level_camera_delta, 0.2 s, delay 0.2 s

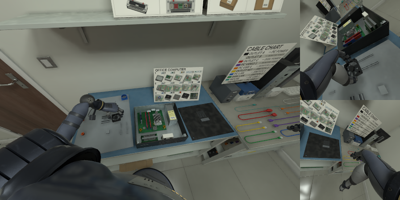R 513 352 107, 0 100 0, 37 0 93, 96, tips 15 -12 123, 21 106 124, 4 106 125, -13 107 122, -28 104 102. L -242 619 371, -1 100 -1, -95 -1 -30, 54, tips 15 -12 124, 24 -80 125, 7 -81 125, -10 -43 56, -22 -42 51. Base. Camera 727, 0 76 65, 100 0 0

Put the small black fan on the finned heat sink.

R500500500 L601481510501507500485t501487499i500507499m500505499r500500500l500500500 B500500500
